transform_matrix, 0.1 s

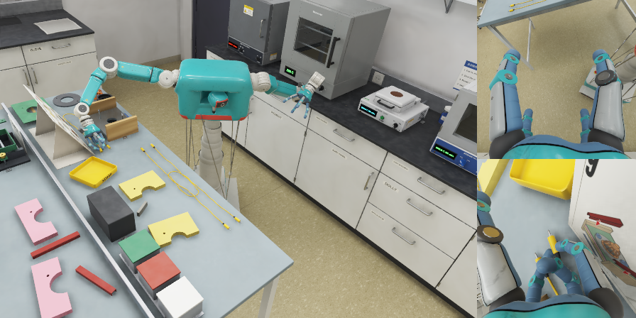R 421 -603 19, 54 43 -73, -58 -44 -69, 67, tips 0 -98 106, 6 0 122, 0 -17 79, -14 0 126. L 240 448 188, 51 -59 -62, -43 -80 40, 126, tips 0 73 123, 73 0 123, 0 -73 123, -73 0 123. Base. Camera 2010 -91 1214, -78 11 -61, 8 99 8
right matrix: 0.610 -0.583 0.538 0.421 -0.793 -0.435 0.427 -0.603 -0.015 -0.686 -0.727 0.019; gripper: 0.067; thumb: 0.000 -0.098 0.106; index: 0.006 0.000 0.122; middle: 0.000 -0.017 0.079; ring: -0.014 0.000 0.126
left matrix: 0.741 -0.435 0.512 0.240 -0.064 -0.804 -0.591 0.448 0.669 0.405 -0.624 0.188; gripper: 0.126; thumb: 0.000 0.073 0.123; index: 0.073 0.000 0.123; middle: 0.000 -0.073 0.123; ring: -0.073 0.000 0.123
base: 0.000 0.000 0.000

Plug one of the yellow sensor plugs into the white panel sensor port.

right matrix: 0.610 -0.582 0.538 0.422 -0.792 -0.435 0.428 -0.603 -0.015 -0.687 -0.727 0.026; index: 0.001 0.000 0.120; ring: -0.010 0.000 0.125
left matrix: 0.740 -0.435 0.512 0.240 -0.064 -0.804 -0.591 0.448 0.669 0.405 -0.623 0.188
